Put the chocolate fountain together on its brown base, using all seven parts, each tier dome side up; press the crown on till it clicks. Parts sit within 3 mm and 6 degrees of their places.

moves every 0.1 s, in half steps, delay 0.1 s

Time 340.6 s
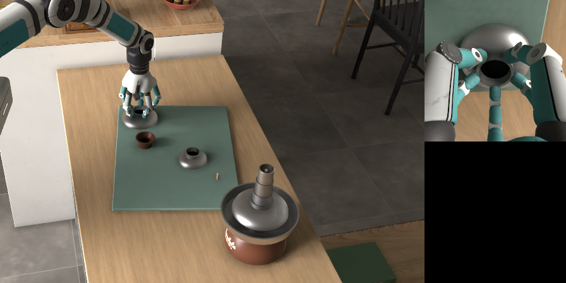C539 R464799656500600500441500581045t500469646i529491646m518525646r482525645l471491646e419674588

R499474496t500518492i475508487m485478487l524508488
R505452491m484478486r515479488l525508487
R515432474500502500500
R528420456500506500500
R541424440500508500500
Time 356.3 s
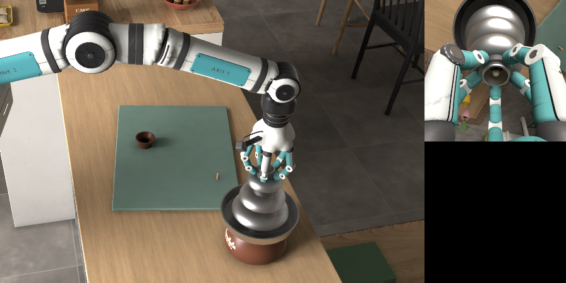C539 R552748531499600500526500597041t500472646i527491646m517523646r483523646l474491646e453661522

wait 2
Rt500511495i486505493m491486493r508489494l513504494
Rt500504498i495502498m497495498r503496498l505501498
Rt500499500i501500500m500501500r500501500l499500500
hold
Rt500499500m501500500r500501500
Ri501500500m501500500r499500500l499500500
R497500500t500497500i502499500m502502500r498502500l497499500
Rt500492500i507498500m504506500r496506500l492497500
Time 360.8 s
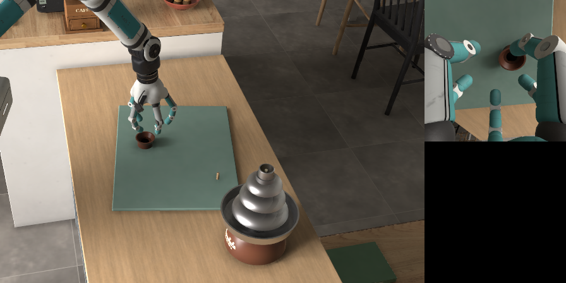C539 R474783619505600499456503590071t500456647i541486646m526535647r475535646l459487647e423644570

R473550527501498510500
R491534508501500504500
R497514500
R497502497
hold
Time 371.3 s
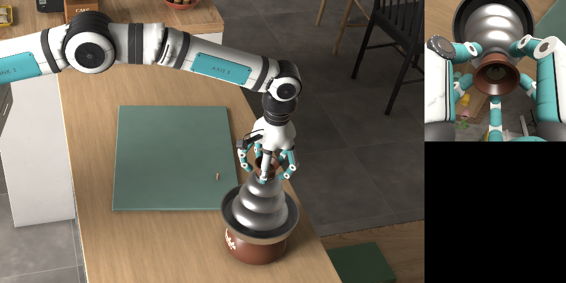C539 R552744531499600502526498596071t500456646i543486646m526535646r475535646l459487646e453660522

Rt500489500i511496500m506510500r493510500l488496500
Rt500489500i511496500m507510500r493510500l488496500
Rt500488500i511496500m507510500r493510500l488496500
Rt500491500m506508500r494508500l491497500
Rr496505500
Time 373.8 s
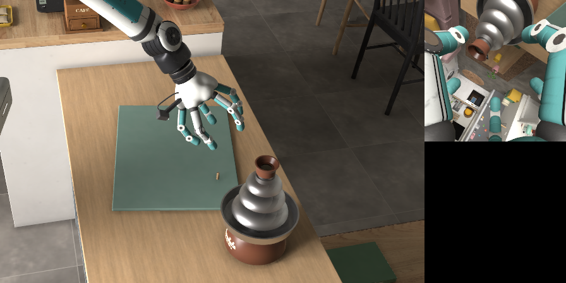C539 R522723539556582485526499597110t500437646i560480646m537551647r463551646l440480646e408610526

hold
hold
hold
R497498497
hold
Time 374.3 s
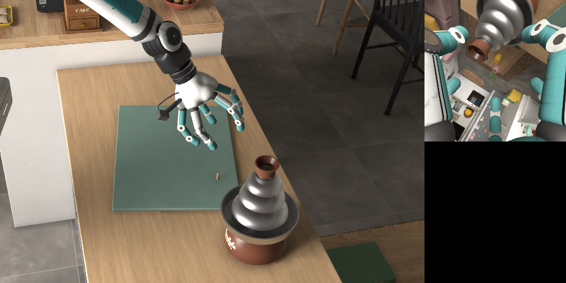C539 R522723539555582485526500597110t500437646i560480646m537551647r463551646l440480646e408610526

R497498497
hold
hold
hold
hold
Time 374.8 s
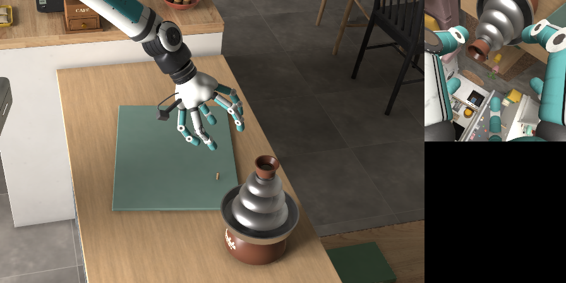C539 R522723539555582485526500597110t500437646i560480646m537551647r463551646l440480646e408610526

done
